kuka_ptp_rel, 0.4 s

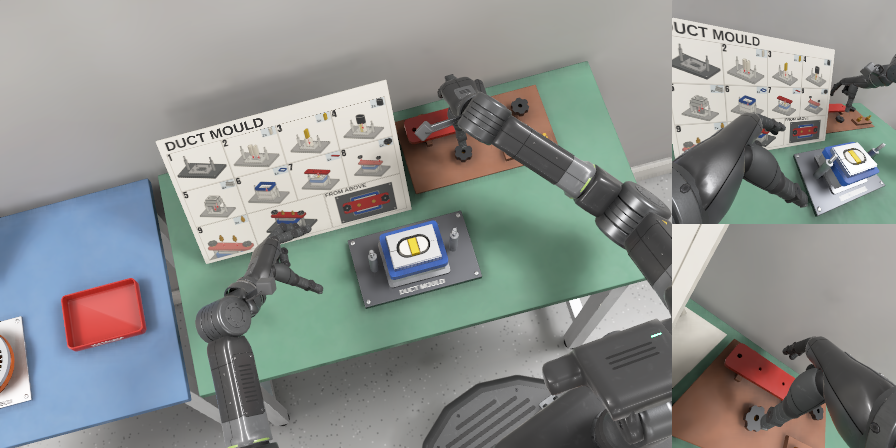R joints 46 19 -32 77 11 -82 43, 624 -226 84, 2 -1 -100, 94 -34 2, 96, tips 15 -10 124, 24 104 125, 6 104 126, -10 40 66, -22 39 59. L joints 45 44 -41 81 101 -57 8, 530 167 141, -26 -70 -67, -94 34 0, 96, tips 15 11 123, 24 -102 125, 6 -105 125, -10 -40 66, -21 -39 59. Torso joints 365. Base. Camera 27 276 1641, 33 -12 -94, -56 -82 -10

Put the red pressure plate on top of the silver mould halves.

R: PTP_REL {A1 0.06, A2 -0.03, A3 0.01, A4 -0.23, A5 0.03, A6 0.13, A7 -0.07}
R: GRIP(95.8)
L: PTP_REL {A1 0.09, A2 -0.12, A3 -0.06, A4 -0.19, A5 -0.03, A6 -0.03, A7 -0.03}
L: GRIP(95.5)
SET_base({forward -0.2, left 0.7, turn_left 0.01})
